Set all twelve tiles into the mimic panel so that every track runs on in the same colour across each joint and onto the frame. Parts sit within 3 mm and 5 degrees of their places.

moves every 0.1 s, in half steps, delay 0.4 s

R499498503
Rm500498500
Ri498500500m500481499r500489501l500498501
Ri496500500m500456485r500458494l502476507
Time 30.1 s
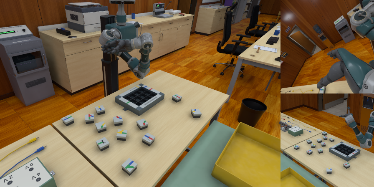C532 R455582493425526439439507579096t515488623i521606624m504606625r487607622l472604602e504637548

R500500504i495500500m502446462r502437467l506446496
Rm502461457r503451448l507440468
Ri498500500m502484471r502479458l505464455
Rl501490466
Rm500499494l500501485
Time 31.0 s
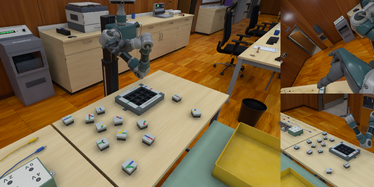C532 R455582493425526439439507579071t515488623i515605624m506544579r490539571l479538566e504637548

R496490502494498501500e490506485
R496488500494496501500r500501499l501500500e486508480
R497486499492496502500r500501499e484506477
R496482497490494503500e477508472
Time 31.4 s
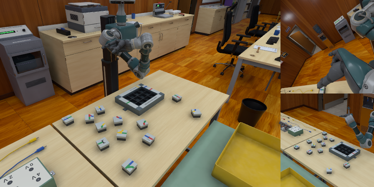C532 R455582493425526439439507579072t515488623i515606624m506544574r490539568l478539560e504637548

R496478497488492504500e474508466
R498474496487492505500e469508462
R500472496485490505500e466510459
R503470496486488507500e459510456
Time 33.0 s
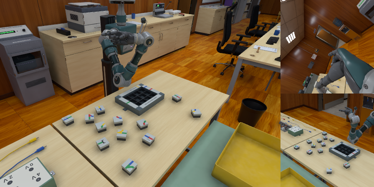C532 R464561487451483414413500550072t515488623i515606624m506544574r490540567l479539559e470642516

R524500604417510558500e370484487
R552508620407504568500e383480494
R598516609412504583500e411478498
R644524566435510589500e453482497
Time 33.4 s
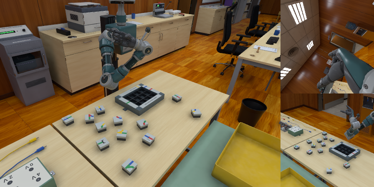C532 R470558492464454419415481549072t515488623i515606624m506544574r490540567l479539559e448641509

R671522505467520584500e495490496
R681518451494528577500e526496494
R682512417508532570500
R681514401517530565500
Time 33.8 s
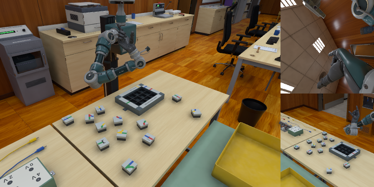C532 R482558515496407463428477565072t515488623i515606624m506544574r490540567l479539559e426637507

R681518401522526565500
R684528416525516566500e580484489
R687540443526504570500e582472485
R691556484524490573500e587460485
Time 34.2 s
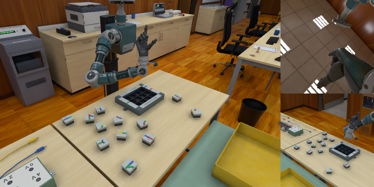C532 R519563508541414469460452578072t515488623i515606624m506544574r490540567l479539559e430636506

R688572530521476577500e585448486
R669582567518470576500e579438487
R635588584517470572500e570434487
R603592584512474568500
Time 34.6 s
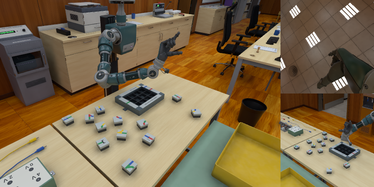C532 R558570489569446451496430571072t515488623i515606624m506544574r490540567l479539559e446633504

R579592572510480564500
R562592556508488563500
R545588540505496563500
R529582521503502559500
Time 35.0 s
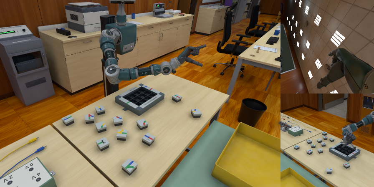C532 R593590499592495461523426564072t515488623i515606624m506544574r490540567l479539559e462622501

R514574502500508554500e533422499
R503566485499514550500e528422502
R492556471497520547500e527428504
R484546459494524541500e521430505
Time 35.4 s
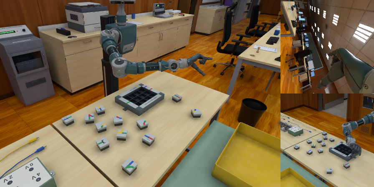C532 R606611510588538470548438562072t515488623i515606624m506544574r490540567l479539559e472610500

R479534450493526535500
R475524443491528531500e516442510
R472514440492528529500e514440511
R469502439490528525500e513442512
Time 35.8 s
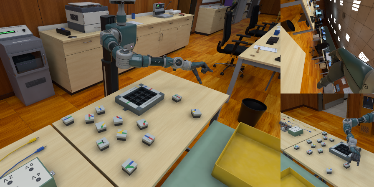C532 R607627506566566463572460556072t515488623i515606624m506544574r490540567l479539559e478596500

R468498442492528520500e510454511
R470492446490526516500e507464510
R472488449491524513500e507470510
R473488455492522511500e507472510
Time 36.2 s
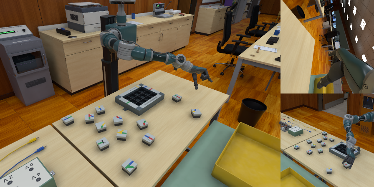C532 R601633493541576449589480542072t515488623i515606624m506544574r490540567l479539559e480584502

R476486461493518508500e505474509
R479486468494516505500e504480507
R484488477496512505500
R488492486497508504500
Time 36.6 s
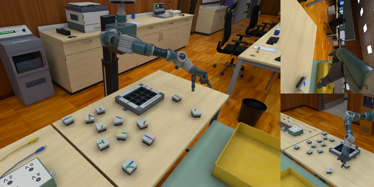C532 R594632480521577439597494525072t515488623i515606624m506544574r490540567l479539559e481575503

R493494495496504502500
R496496500498502501500
hold
hold
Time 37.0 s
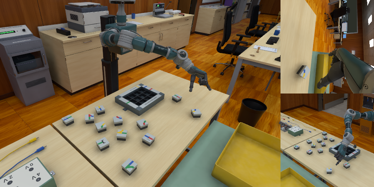C532 R589630472510575434599499514072t515488623i515606624m506544574r490540567l479539559e482571505

hold
hold
hold
R499498507
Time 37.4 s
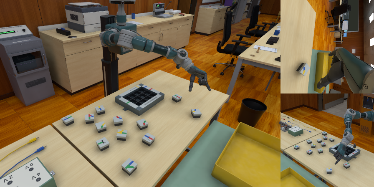C532 R588629471508574434599500512072t515488623i515606624m506544574r490540567l479539559e481570505

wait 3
R497518495t500503501i500497501
R495538485t500508502i500492502
R492564471t500511501i500489501
R490574462t500512500i500487500e509546495
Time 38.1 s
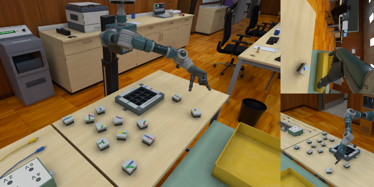C532 R588629472508574434599500512072t515488623i515606624m506544574r490540567l479539559e481570505

R489572465t500510500i500489500e510544497
R493556472t500510500i500495500e509538500
R494538483t500505500i500495500e509530500
R495526491t499500500i500499500e505520502
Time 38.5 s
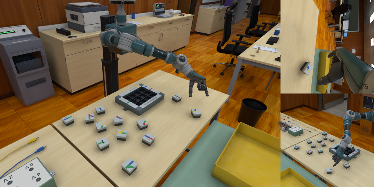C532 R587639467508574434599500512056t515498625i515595626m506544574r490540567l479539559e482575504

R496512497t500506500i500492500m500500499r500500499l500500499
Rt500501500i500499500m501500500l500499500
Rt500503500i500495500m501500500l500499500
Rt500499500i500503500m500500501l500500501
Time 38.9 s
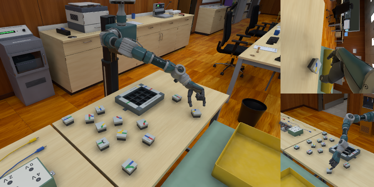C532 R586650461508574434599500512042t515508625i515586625m506544574r490540567l479539559e483582503

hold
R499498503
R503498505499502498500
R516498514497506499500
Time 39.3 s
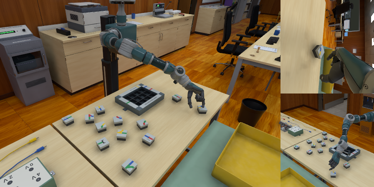C532 R586651461508574434599500512037t515510625i515581625m507544574r490540566l479539559e483583503

R531500527498508501500
R546504537498510501500
R551510539498510501500
R540516531498510501500
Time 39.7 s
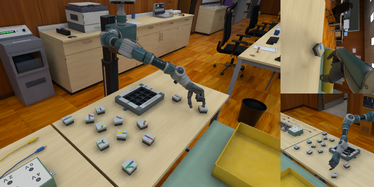C532 R586651461508574433599500511039t515509625i515584625m506544575r490540566l479539560e483583503

R526518520497508499500
R510526511
R501530506t500502500i500497500
R497526504500500500500t500507500i500492500
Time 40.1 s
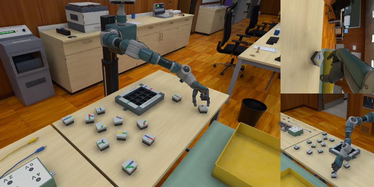C532 R595653467502573432600501504040t515509625i515585625m506544575r490540566l479539560e492586510

R500514504t500511500i500488500
R499504503t500501500i500499500
Rt500507499i500492499m500500498l500500499
Rt502519496i502481496m500500497r500500497l501500497
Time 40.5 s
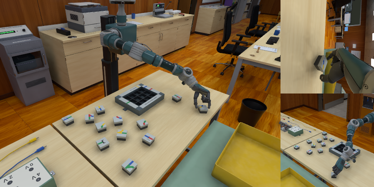C532 R598658469501573432600500501038t515510625i515583625m506544575r490540566l479539560e497591513

Rt503532492i504469491m500500497
Rt503531491i504470490m500500497r500500497l501501497
Ri503469490m500500497r500500497l501500497
R498496505t502527493i502472492m500500497l500500498e507496505
R497482504t502525493i504474493m500500497r500500497l500500498
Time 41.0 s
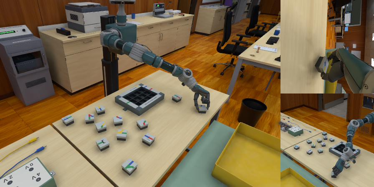C532 R598659468501573432600500501027t515518624i515575625m506544573r490540565l479539559e498592514

R497462504t501523495i504478495m500500497r500501497l500500498
R496442505t501519496i503481496m500500497l500501498
R490432507500502500500t501518496i501482496m500500497r500501498l500501498
R474446515500510500500t501516497i501483497m500500497
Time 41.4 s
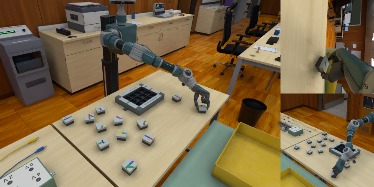C532 R598659469501573432600500501025t515518624i514574625m506544569r490540561l479539555e498592514

R455466525500516500500m500501498r500501499l500501499e476460483
R433484536501518502500t501517497i502482496l500501499e464458478
R414492543501518502500m500501499r499501499
R402498550500520500500
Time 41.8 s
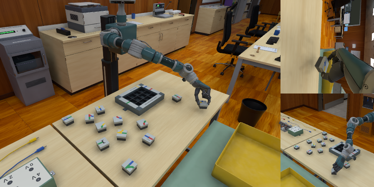C532 R597649469501573432600500501026t515518624i515575625m506544565r490541558l478540553e495585512

R397500553500520500500t501517497i503484497r500501499
R395500553501520502500e451474478
R395500553501520502500
R395500553499520503500t501519496i501482496
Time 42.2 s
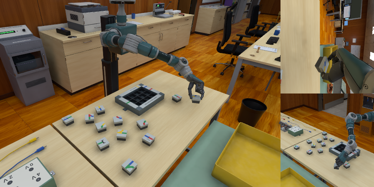C532 R584645475493573432599500490027t515518624i515574625m506545563r490542557l478541551e487576507

R395502553499520503500e458490483
R395502553501520502500e465488489
R395500553501520502500e469490491
R393500554501520502500e469494491
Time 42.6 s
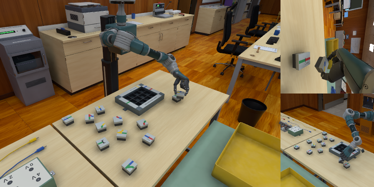C532 R563645486485573434597499476027t515518624i516574625m506545562r490542556l478542551e476571501

R395500553499520503500
R398502552499520503500
R405504548501520502500e484506495
R414506543501522502500e494506496
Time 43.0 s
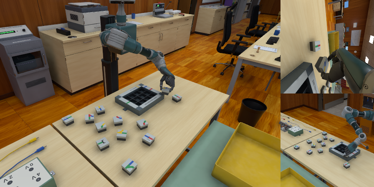C532 R541645497476574437593499464027t515518624i515574625m506545562r490542556l478542551e467569499

R425506538499520503500
R440510533499518503500
R455510525501516502500
R471508517501512502500
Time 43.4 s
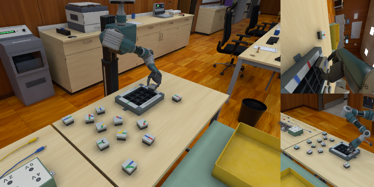C532 R520645507468574441588499452027t515518624i515574625m506545562r490542556l478542551e462569497

R481506512501508502500
hold
hold
hold
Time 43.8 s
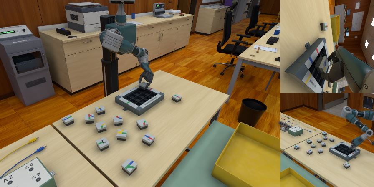C532 R507647513461574445581499441027t515518624i515574625m506545562r490542556l478542551e462572496

R498506501516502501500
R497512499530502501500
R495520498529502499500
R496524500518502500500e466508490
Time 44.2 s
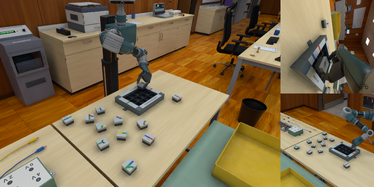C532 R505647515459574447579500439027t515518624i515574625m506545562r490542556l478542551e463573496

R499520498e487504496
R500510496500500500500t502518497i503478496
R498506501488500499500t502519496i503478495
R497508508479500499500
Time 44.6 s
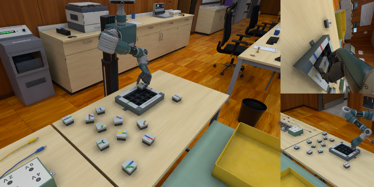C532 R504650514458581459578509438027t514518624i515575625m506545562r490542556l478542551e455574494

R498512514476500501500i502480495
R497512515479500499500t504518497i502481496
R496510511487500500500
R494506505
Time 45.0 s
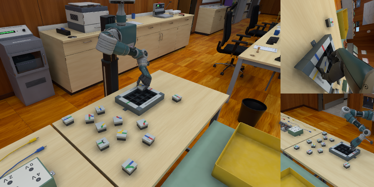C532 R504653514458581459578509438027t514518624i515574625m506545562r490542556l478542551e455575494

hold
hold
R496496505t507516497
R496486505500498500500
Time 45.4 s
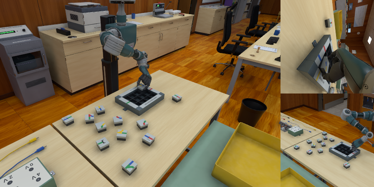C532 R505653515458575449578501437026t511520624i514576626m506545562r490542556l478542551e465577496

R497474504
R497468504t502517497i503479495
R498476505t499517497
R500488504
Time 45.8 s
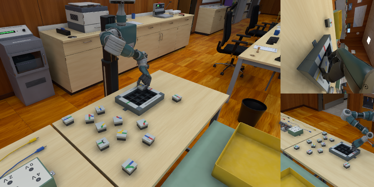C532 R504653515458574448578500437026t513520624i514576626m506545562r490542556l478542551e465577496

Rt499519496
hold
hold
hold
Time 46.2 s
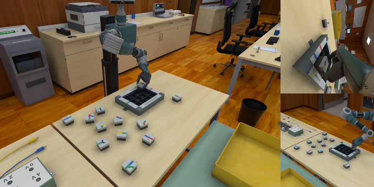C532 R504648515458575448578500438027t517518624i515574625m506545562r490542556l478542551e462574496

R503502496513500500500e467492492
R507506487527498500500
R504514489526498498500
R501522497515498499500
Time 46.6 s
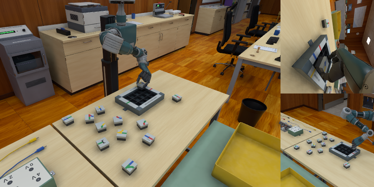C532 R504648515458575448578500438027t515518624i515574625m506545562r490542556l478542551e462574496

R502518499
R503508496499500498500
R500504500488500499500
R499508507479500499500
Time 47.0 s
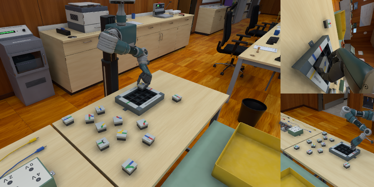C532 R505650514459581458579509439027t515518624i515574625m506545562r490542556l478542551e454573494

R500510513475500499500t501521496
R501508515479500497500
hold
R498500505496500500500
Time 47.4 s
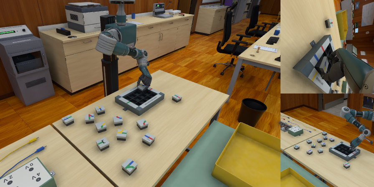C532 R505652513459581458579508439027t515517624i516574625m506545562r490542556l478542551e454575494

hold
hold
R500498504t501516497i501485497
R500496504t500505499i500495499e501492502
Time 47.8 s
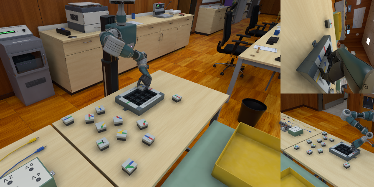C532 R505654515460575447579499439027t515517624i516574625m506545562r490542556l478542551e464578496

Rt500499500i500501500
Rt500499500
Rt500498500i500501500
Rt500498500i500502500
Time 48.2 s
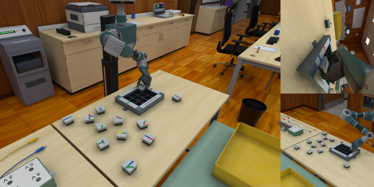C532 R505654515460574447579499439027t515517624i515574625m506545562r490542556l478542551e464578496

Rt500495500i500506500m500499502r500499501l500499501
Rt500494500i500507500m500499506r500497503l501498503
Rr500498506l501498505
Ri500503500m500500506
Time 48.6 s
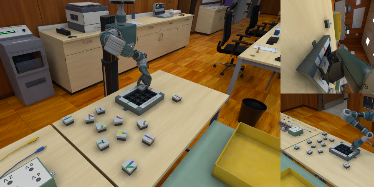C532 R505653515460574447579499439030t515515624i515576625m506545562r490542556l478542551e465577496

Rt501500500m500500506r500500503
R496490500500502500500r500500502l500500502
R490476494500508500500m500500503r500500502
R478466482499518498500r500500502l500500502
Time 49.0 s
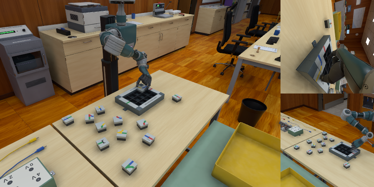C532 R505653515460574447579499439039t514510624i515583625m506544567r490540559l479539554e465577496

R462466465499530498500r500500502l500500502
R442476447500536500500r500500502e423492485
R424488431500540500500e401498485
R414496423500540500500e387506490
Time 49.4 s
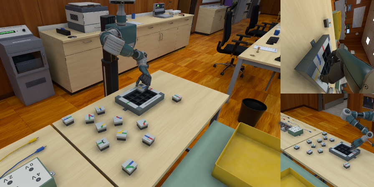C532 R504651514458574448578499437039t515509624i515584625m506544573r490540563l479539557e463576496

R410498420500540500500e382514497
R411498422500538500500e383516503
R411498422500538500500
R411498422499540498500
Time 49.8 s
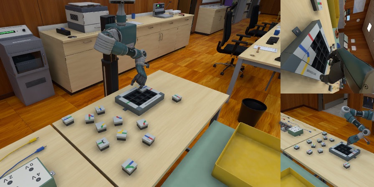C532 R493647504448575459561499420039t516509624i515584625m506544574r490540566l478539559e448574493

R410498420499540498500e396540524
R410498420500538500500e406544527
R410498420500538500500e418544528
R410498420497538499500e434532529
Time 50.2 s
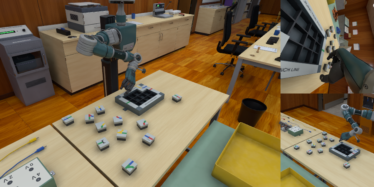C532 R474647488439576476536500407039t516509624i515584625m506544574r490540566l478539559e424577494

R408498421497540499500
R408496421497540499500
R408498421499538498500
R408498421499538498500
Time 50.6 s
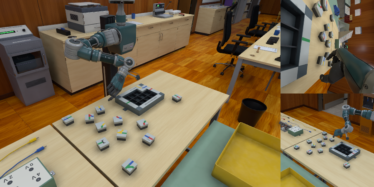C532 R455647472436576495509500400039t516509624i515584625m506544574r490540566l478539559e405586499

R408498421497538499500
R414502423497538499500
R418506427497538499500
R427508436497538499500
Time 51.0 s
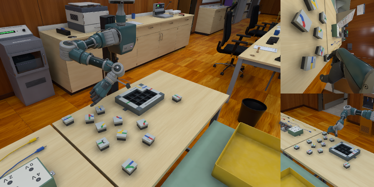C532 R436647456437577513480500402039t516509624i515584625m506544574r490540566l478539559e396589503

R440508448497538499500
R458508461497532499500
R474506475498524501500
R486504487498512501500
